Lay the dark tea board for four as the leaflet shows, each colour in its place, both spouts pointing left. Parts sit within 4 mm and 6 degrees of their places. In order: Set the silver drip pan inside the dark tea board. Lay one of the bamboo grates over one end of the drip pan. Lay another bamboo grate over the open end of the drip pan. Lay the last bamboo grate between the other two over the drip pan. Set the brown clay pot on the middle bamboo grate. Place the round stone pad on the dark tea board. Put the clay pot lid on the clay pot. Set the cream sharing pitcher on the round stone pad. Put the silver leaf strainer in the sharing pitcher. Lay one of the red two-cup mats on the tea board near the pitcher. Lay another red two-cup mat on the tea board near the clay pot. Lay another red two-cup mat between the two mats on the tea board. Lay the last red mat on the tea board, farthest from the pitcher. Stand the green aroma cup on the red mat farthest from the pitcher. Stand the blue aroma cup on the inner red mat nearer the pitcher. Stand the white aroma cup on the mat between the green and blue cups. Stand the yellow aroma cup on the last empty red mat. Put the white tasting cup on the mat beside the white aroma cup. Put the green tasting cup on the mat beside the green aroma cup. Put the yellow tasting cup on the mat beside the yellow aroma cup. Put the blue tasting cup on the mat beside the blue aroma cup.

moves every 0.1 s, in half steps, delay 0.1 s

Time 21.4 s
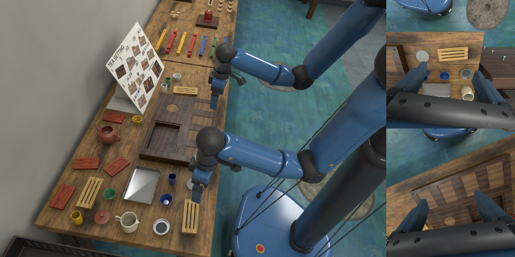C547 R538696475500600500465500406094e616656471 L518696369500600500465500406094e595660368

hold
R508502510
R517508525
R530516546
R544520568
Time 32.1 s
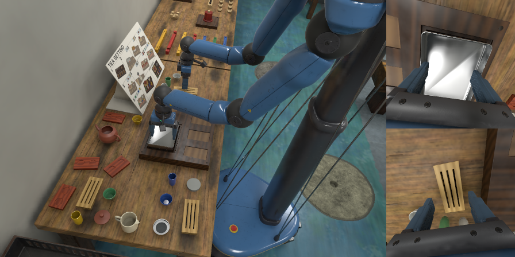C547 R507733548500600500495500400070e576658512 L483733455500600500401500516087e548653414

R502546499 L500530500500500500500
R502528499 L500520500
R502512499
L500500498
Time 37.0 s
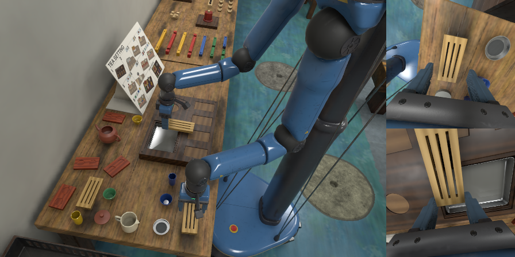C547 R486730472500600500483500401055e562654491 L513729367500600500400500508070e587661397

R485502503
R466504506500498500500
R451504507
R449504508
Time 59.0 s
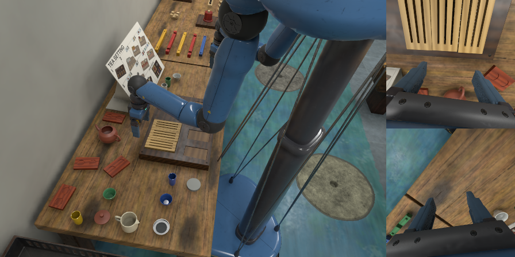C547 R548719576500600500429500429064e592657509 L459725458500600500471500404094e523661415

L389498500500516500500
L393498501500516500500
L409498501500514500500
L434498501500510502500
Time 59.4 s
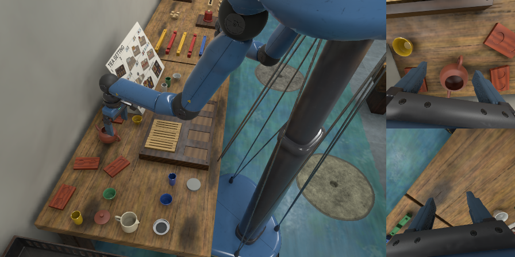C547 R548719576500600500429500429064e592657509 L431724459501600500457500410094e502655423

L461498501500506502500
L485498501
hold
hold
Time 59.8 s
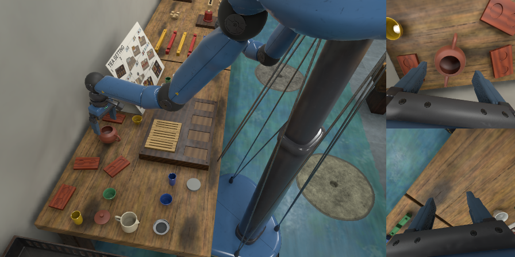C547 R548719576500600500429500429064e592657509 L421724459500600500452500412094e492651426

L500500500
hold
hold
hold
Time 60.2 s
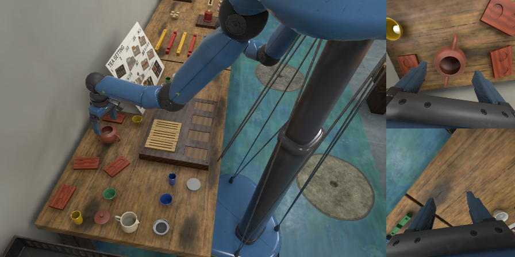C547 R548719576500600500429500429064e592657509 L421724459500600500453500412094e493651426

hold
L500498500
hold
hold
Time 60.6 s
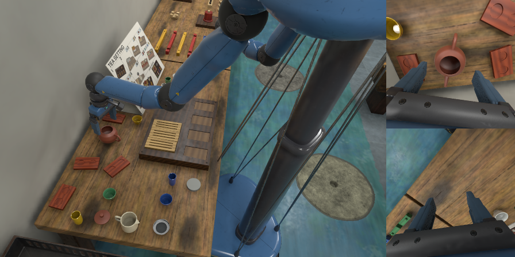C547 R548719576500600500429500429064e592657509 L421724459500600500453500412094e493651426

hold
L501520502
L501544502
L502564500
L502572500
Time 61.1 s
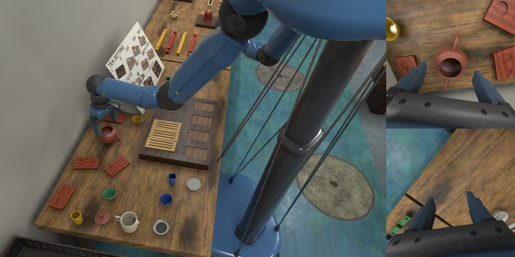C547 R548719576500600500429500429064e592657509 L421729459500600500453500412094e491650427

L500558500
L500534500
L500514500
hold
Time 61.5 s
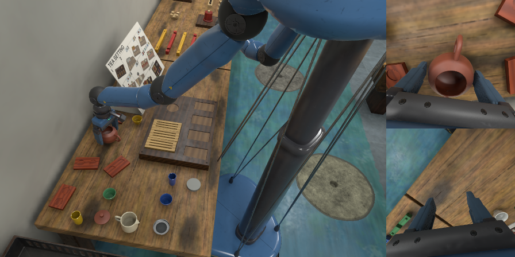C547 R548719576500600500429500429064e592657509 L421741459500600500453500412094e486646430

hold
L502500499500500500481
hold
L500500500
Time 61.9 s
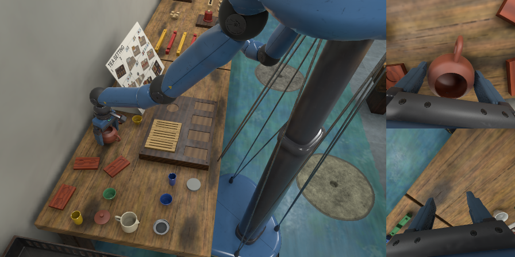C547 R548719576500600500429500429064e592657509 L421742459500600500453500412094e486646430

hold
hold
L500500500
hold
hold
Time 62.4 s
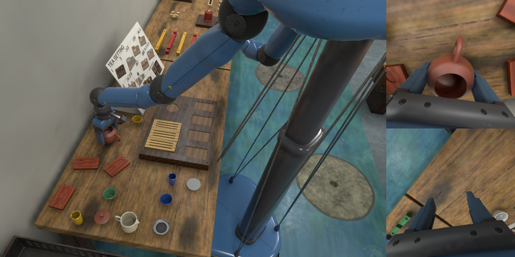C547 R548719576500600500429500429064e592657509 L421742459500600500453500412082e485646430

L500486500500500500490
L504472501500496500500
L523460499500478500500
L548452499500460500500
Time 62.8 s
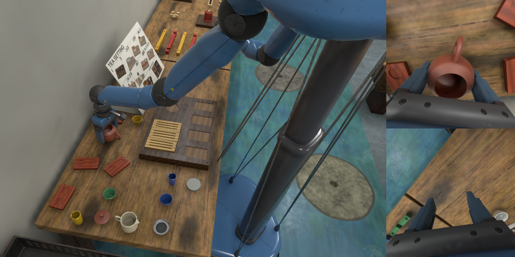C547 R548719576500600500429500429064e592657509 L422738459500600500456500410082e488648429

L566456499500446500500
L574466499500438500500
L577476498500434500500
L577482498500432498500
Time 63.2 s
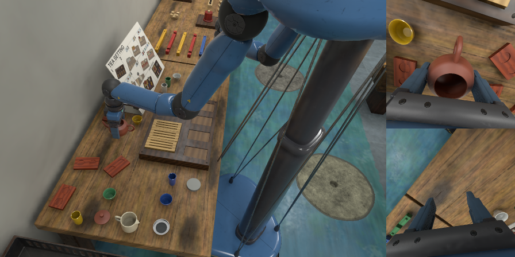C547 R548719576500600500429500429064e592657509 L434730459500600500491500400082e504656423

L572486499500436498500
L564490499500444500500
L556492499500452500500
L549494499500456500500
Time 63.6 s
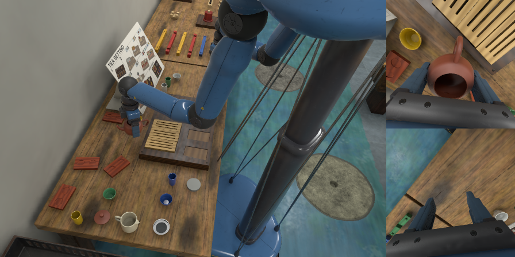C547 R548719576500600500429500429064e592657509 L450727459500600500538500407082e518660417

L558494499500450500500
L568492498500440498500
L572490499500434498500
L576492500500434500500
